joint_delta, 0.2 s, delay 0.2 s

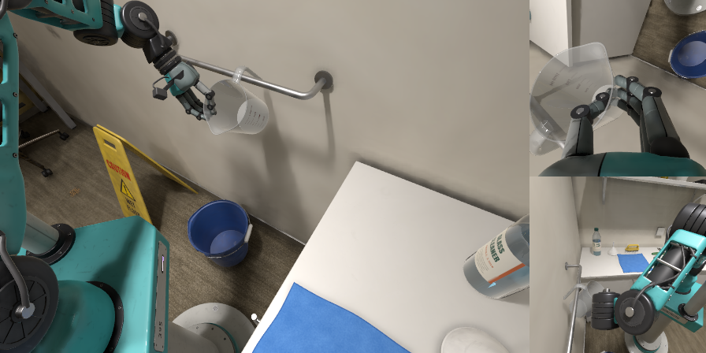R joints -78 48 88 49 49 -114, 283 431 146, 43 -34 -83, -78 32 -53, 0, tips 0 -9 122, 19 3 122, 0 4 123, -19 4 123. Camera 354 -131 570, 4 61 -79, 98 -19 -10

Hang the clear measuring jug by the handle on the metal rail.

R505522490489488510500t500523485i500492497m500488494r500487493
